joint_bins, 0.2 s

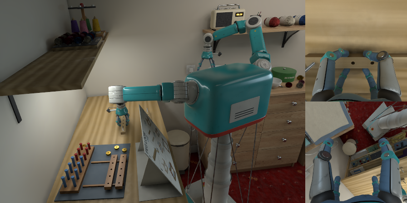R joints 136 57 -122 103 -47 70 140, 430 -198 309, 0 0 -100, 0 100 0, 126, tips 0 -73 123, 72 0 123, 0 72 123, -72 0 123. L joints 61 75 -79 85 -88 65 49, 468 467 20, 0 -1 -100, 90 44 0, 49, tips 0 31 123, 31 0 123, 0 -32 123, -32 0 123. Torso joints 442. Base. Camera -775 791 792, 82 -37 -44, -43 -90 -5

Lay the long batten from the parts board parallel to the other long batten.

128 128 128 128 128 128 128 255 128 128 128 128 128 128 128 128 128 128 128 128 132 138 131 138 131 134 130 120 128 132 128 131 128 128 128 124 128 124 128 128 128 128 128 128
